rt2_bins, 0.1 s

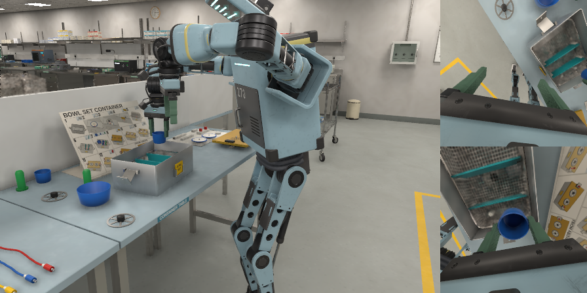R 437 -122 164, 0 0 -100, 79 -61 0, 59. L 432 218 304, 0 0 -100, 0 -100 0, 110. Base. Camera 577 1258 510, -28 -92 -28, -96 29 1

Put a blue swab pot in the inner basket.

0 131 132 128 128 128 128 143 128 128 128 128 128 128 0 128 128 128
